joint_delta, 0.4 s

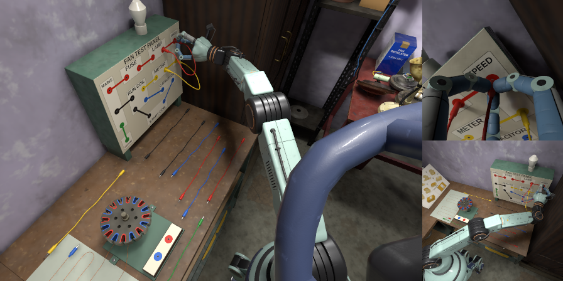R joints 51 54 46 -70 -55 -131, 664 -521 365, 100 1 3, 3 -36 -93, 6, tips 0 -11 131, 9 5 131, -10 7 132. Torso joints 265. Base. Camera 140 236 852, 26 -58 -77, -88 -46 5

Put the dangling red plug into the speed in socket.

R494516469493511515494t500516488i480489482m522486478 B500500500
